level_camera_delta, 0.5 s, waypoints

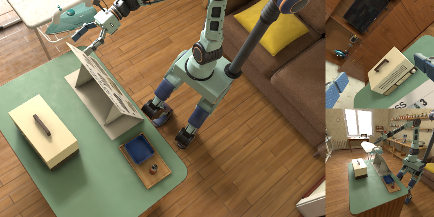R -159 1116 798, -69 37 -63, -43 49 76, 138. Camera 1511, 14 89 44, 99 -16 0

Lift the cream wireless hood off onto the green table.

R414601358539477496500
